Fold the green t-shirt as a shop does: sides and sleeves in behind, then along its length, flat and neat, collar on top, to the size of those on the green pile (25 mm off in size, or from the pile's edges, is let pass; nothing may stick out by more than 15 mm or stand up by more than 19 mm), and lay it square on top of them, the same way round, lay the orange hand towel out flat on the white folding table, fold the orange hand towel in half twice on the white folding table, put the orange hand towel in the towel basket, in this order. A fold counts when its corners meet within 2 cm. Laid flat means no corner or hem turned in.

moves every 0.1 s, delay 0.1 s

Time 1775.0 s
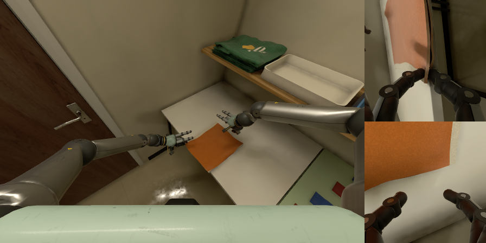C553 R578671369503590543443466575052t500464645i523603629m500534646r477603629e621562295 L504694353587545517456589491001t500512646i523401632m500494648r477401632e408605294 E500553

Lt500465477i500506505m500548459r500506505
Li500505504r500505504
Li500504502r500504502
Li500503502r500503502
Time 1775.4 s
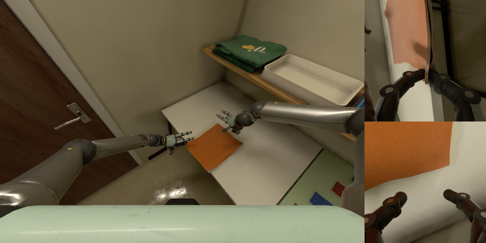C553 R578671369503590543443466575052t500464645i523603629m500534646r477603629e621562295 L504694353587545517456589491000t500512646i523408638m500495647r477408638e408605294 E500553

hold
R499499500t500503499m500498500 L500497499i500506503r500506503
R496500503499500500500t500505499m500494500 L500493499i500505503r500505503
R493500505497499500500t500505500m500491500 L500488499
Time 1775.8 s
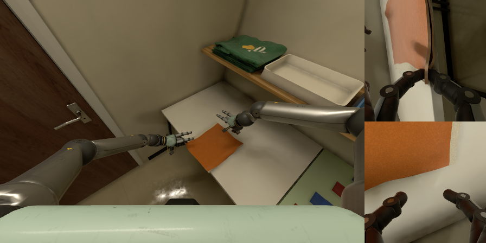C553 R577671370503590543443466575049t500466645i523603629m500533646r477603629e620563296 L504693353587545517455589491000t500512646i523414641m500495647r477414641e407605295 E500553

R492500507497498499500t500505500m500495500 L500486499i500505502r500505502
R492500507497499499500t500504500m500495500 L500486499i500504502r500504502
R492500506497499500500t500505500m500497500 L502486498e495491505
R493500506497498499500t500502500m500499500 L504485497500501501500i500504502r500504502
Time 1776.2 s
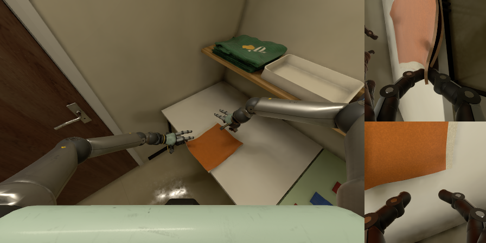C553 R574672373503592539442470575039t500470645i523603629m500526646r477603629e616563299 L505688353587545517456589491000t500512646i523418643m500495647r477418643e404603295 E500553

R493500507497498499500t500509498i500497502m500487496r500497502 L504485497
R492501507497499499500t500501500i500500499m500499500r500500501 L505484496500502502500i500503501r500503501
R493501507497499499500t500504499i500500499m500495499 L506484496499502503500
R493500507497498499500t500499501i500502498m500505502r500502499 L508483496499502503500i500501500r500501500
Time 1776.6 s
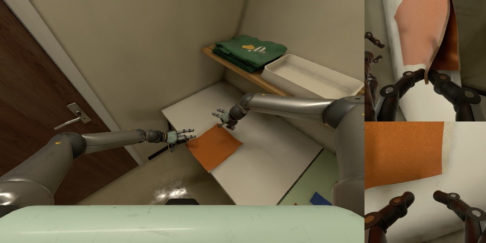C553 R571673376503594535439474575027t500475644i523601630m500520645r477601630e611563303 L507681351587548515453588492000t500512646i523422645m500495647r477422645e402598297 E500553

R492500508497498500500i500500501 L509484495499503502500
R492500508497498500500i500501500 L510484496499503503500
R492501507497498499500 L511485496499502503500
R492501507497499499500 L512485495499502503500
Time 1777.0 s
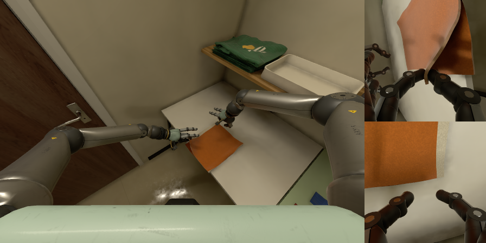C553 R568673380503595530437478574032t500474645i523603629m500523646r477603629e606564307 L511675350585552512449586492000t500512646i523422645m500495647r477422645e401594300 E500553

R492501507497499499500 L511487494499503503500
R492500508497498499500 L510486495499502503500
R493500508497498499500i500502498 L510488494499502503500
R493500507497499499500 L511488494499502503500
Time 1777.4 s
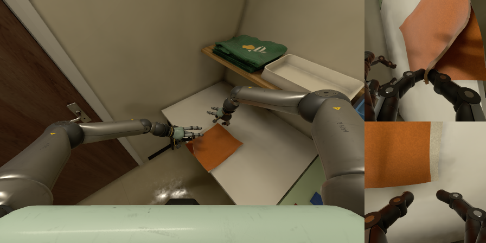C553 R565674383504597526435483574032t500474645i523601631m500524646r477603629e598565311 L516670348583556508445583492000t500512646i523422645m500495647r477422645e402590302 E500553

R493501506497499500500 L512489494499502503500
R493501506497499500500 L512491496499502503500
R493500506497499499500 L511492496499502502500
R493500505498498499500 L511492496499501502500e510493508
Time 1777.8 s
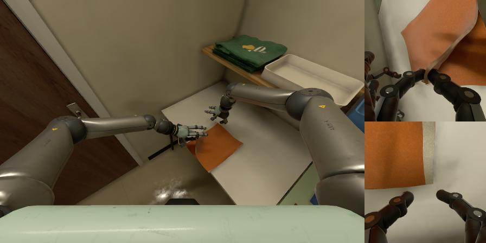C553 R562675387504598521434487574032t500474645i523601631m500524646r477603629e591566314 L521666346580559505441581492000t500512646i523422645m500495647r477422645e405587305 E500553

R493500504498498499500 L511492496499501503500
R494500504 L510493497
R496499502499500500500 L506496498500501501500
hold
